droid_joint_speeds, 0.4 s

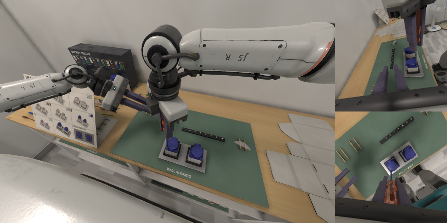R joints 106 -3 -92 92 -74 87 138, 343 93 217, 1 -1 -100, -69 -72 0, 25. L joints 48 81 -52 117 -54 48 -69, 430 187 215, 26 -79 -55, -96 -18 -19, 20. Torso joints 377. Base. Camera 145 24 545, 64 21 -74, 31 -95 0

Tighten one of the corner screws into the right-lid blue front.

[-0.11, 0.02, 0.13, -0.01, -0.08, 0.13, -1.64, 1.00, 0.00, 0.00, 0.00, 0.00, 0.00, 0.00, 0.00, 0.84, 0.001, 0.000, 0.000, 0.000]
